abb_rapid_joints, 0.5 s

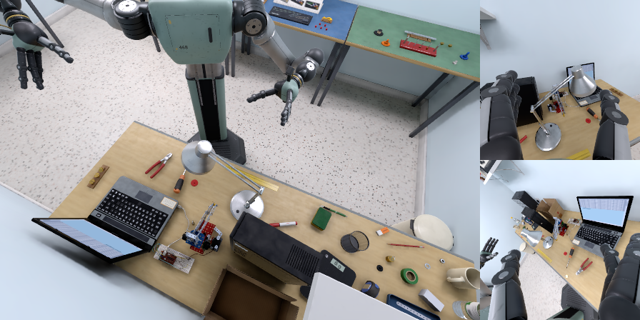R joints 84 124 -48 128 -52 40 -138, 386 -426 600, 72 44 -54, 16 -86 -49, 126, tips 0 -76 145, 23 103 129, 0 74 147, -23 103 129. L joints -6 38 39 135 -63 11 152, 482 246 494, 67 -73 -7, -74 -66 -13, 126, tips 0 76 145, 23 -74 147, 0 -74 147, -23 -74 147. Torso joints 822. Base. Camera 997 87 1073, -48 7 -88, 9 100 3
T_ROB_R: MoveAbsJ [84.3,123.6,-47.9,127.8,-52.2,39.5,-138.0], vmax, fine, tool0;
T_ROB_R: g_MoveTo 126.1;
T_ROB_R: Set_thumb [0.0,-75.5,145.0];
T_ROB_R: Set_index [23.0,102.9,128.9];
T_ROB_R: Set_middle [0.0,73.6,146.7];
T_ROB_R: Set_ring [-23.0,102.9,128.9];
T_ROB_L: MoveAbsJ [-5.8,38.4,38.5,135.3,-63.1,11.4,151.6], vmax, fine, tool0;
T_ROB_L: g_MoveTo 126.1;
T_ROB_L: Set_thumb [0.0,75.8,144.9];
T_ROB_L: Set_index [23.0,-74.1,146.5];
T_ROB_L: Set_middle [0.0,-74.1,146.5];
T_ROB_L: Set_ring [-23.0,-74.1,146.5];
Set_torso [822.0];
Set_base [0.0,0.0,0.0];

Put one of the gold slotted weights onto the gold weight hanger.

T_ROB_R: MoveAbsJ [70.0,114.0,-40.6,118.4,-54.2,31.0,-119.9], vmax, fine, tool0;
T_ROB_R: Set_thumb [0.0,-75.3,145.1];
T_ROB_R: Set_index [23.0,103.0,128.8];
T_ROB_R: Set_ring [-23.0,103.0,128.8];
T_ROB_L: MoveAbsJ [-5.7,38.5,38.6,135.4,-63.1,11.4,151.8], vmax, fine, tool0;
